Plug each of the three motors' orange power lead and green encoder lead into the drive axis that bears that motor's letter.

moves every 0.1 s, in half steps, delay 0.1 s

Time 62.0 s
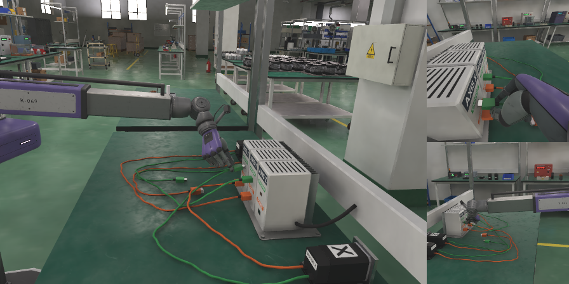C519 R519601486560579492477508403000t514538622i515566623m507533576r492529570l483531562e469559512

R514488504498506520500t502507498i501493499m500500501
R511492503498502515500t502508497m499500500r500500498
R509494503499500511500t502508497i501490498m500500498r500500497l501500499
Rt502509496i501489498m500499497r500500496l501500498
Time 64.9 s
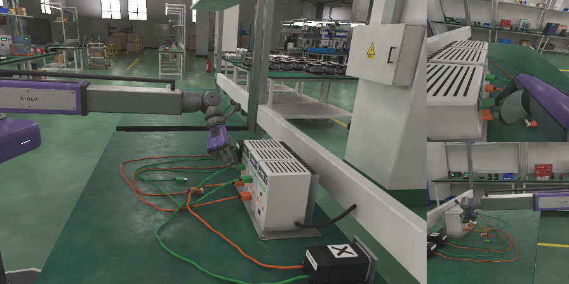C519 R521599486550586491476503403000t517540622i515565623m507533570r492529564l482530557e475556513

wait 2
Rt499509497i501493499m500500502r500500499l501500502
Rm500500504r500500501l501501503
Rm500500503l501500502
Rt498505497i500495499m500501503r500500503l501500504
Rt498496499i499500500m500502509r500500503l501500506
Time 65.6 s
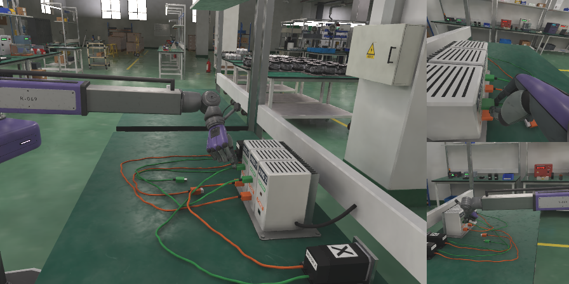C519 R521599486550586491476503403000t517539623i516564623m507532573r492529566l483531559e475555513

Rt498490499i499503500m499503513r499502509l500501510
Rt498490500
Ri500503500m500502506r499502506
Rt500497500i500502500m500501502l500502504
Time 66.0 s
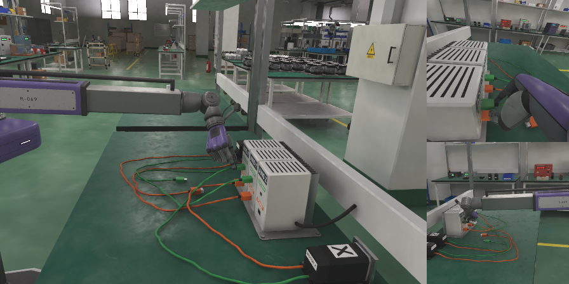C519 R521599486550586491476503403007t515529622i515567623m506535586r491531576l482531568e475556513

Ri500501500r500500502l500501502
R496496499t500497500i500502500l500501502
R484482496t500495500i500505500
R467468493499500498500t500495500
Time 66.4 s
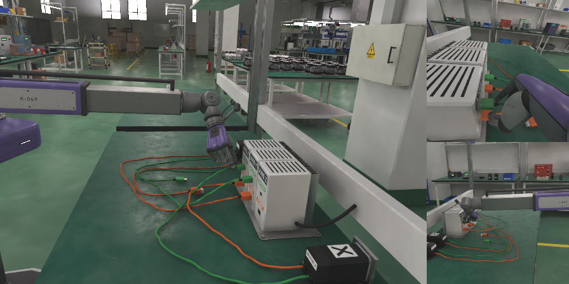C519 R520599486550586491476503403011t515527622i515568623m506536587r491531579l482532570e474556513

R434466489498498494500
R406476487496494489500r500500499
R388494484496492487500
R386512483495490485500
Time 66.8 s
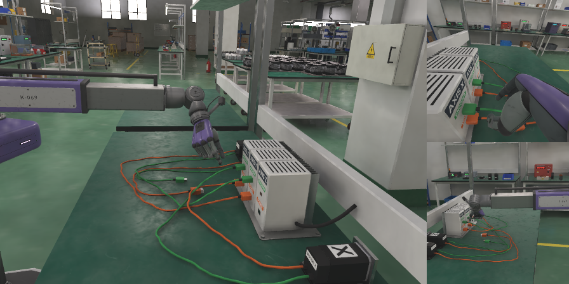C519 R507594484555583491479503402016t515523622i515572623m506536587r491531579l482532570e461552511

R388532484495490483500
R393544487495490483500
R412558491495490483500
R427566495495490485500
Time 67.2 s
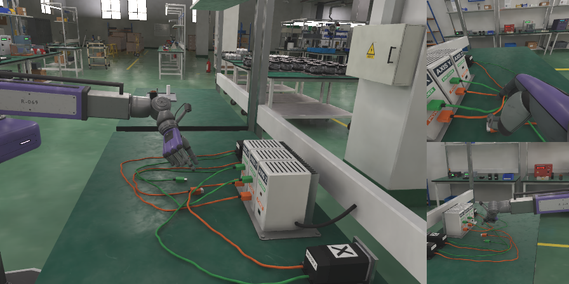C519 R484602481566575493487502401016t515523622i515572623m506536587r491532578l482532570e428563506

R451558498496492489500
R474542497498496492500
R493526496
R500518494
